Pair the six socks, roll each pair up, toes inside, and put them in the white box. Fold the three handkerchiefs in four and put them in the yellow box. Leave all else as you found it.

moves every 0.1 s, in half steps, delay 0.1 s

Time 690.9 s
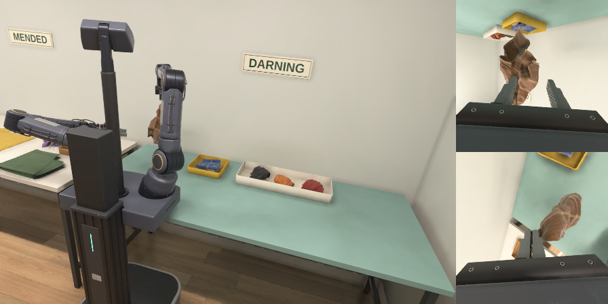C523 R416610651489587548520550415002e447557548 L363655646593517532467500595055e266619567

R500502514502478501500
R500500514500478500500
R498500513500478500500
R498502513500478500500
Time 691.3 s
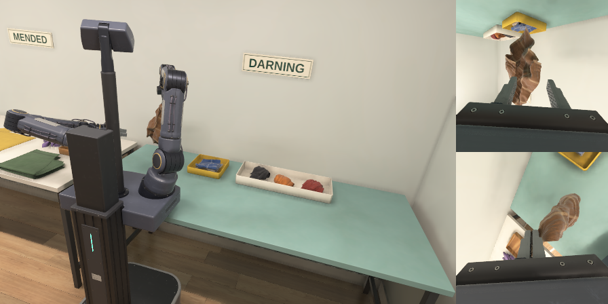C523 R416610655481587546533550420002e448558552 L363655646593517532467500595055e266619567

R500500514502478501500
R500500514502478501500
R500502514500478500500
R498502513500480500500
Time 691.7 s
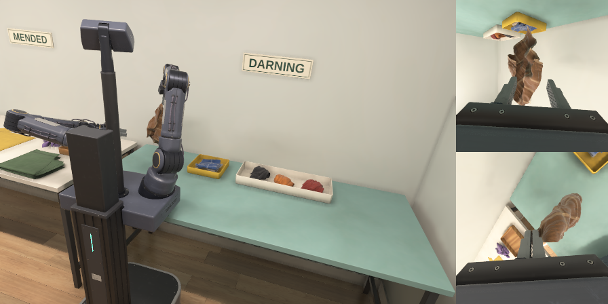C523 R415611659474586543545550426002e449560557 L363655646593517532467500595055e266619567

R500500512500480500500
R501500506 L502498497
hold
R501498498502498501500
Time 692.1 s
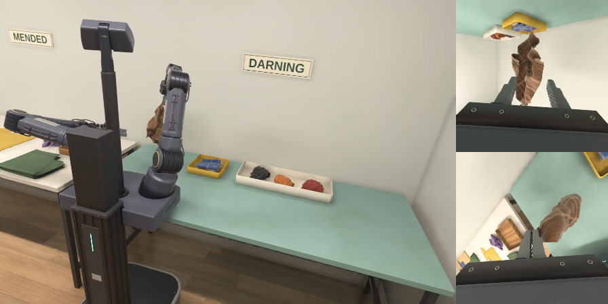C523 R415612662469587539554550432002e450561562 L363655646593517532467500595055e266619567

hold
R502498497500500500500
hold
hold
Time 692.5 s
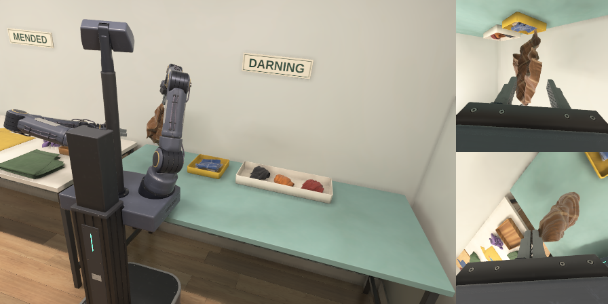C523 R415612662468587539555550433002e450561562 L363655646593517532467500595055e266619567

hold
hold
hold
hold
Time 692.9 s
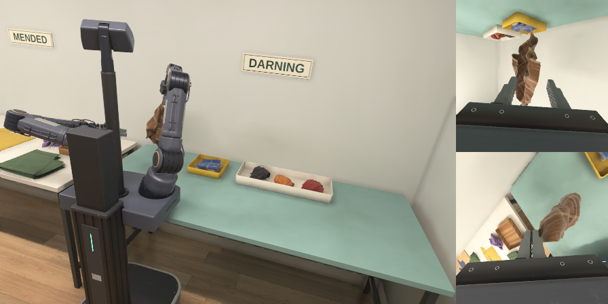C523 R415612662468587539554550433002e450561562 L363655646593517532467500595055e266619567

R503498495
hold
hold
hold
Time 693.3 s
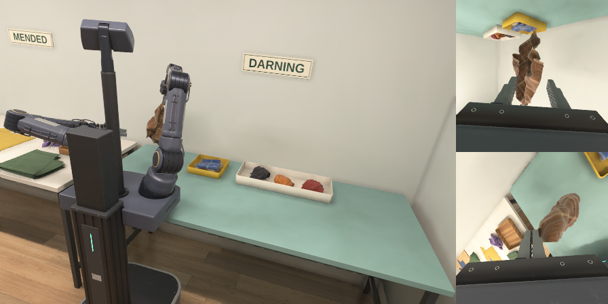C523 R415612661468587539554550433002e450561562 L363655646593517532467500595055e266619567

hold
hold
L501498498
L502496501495498497500
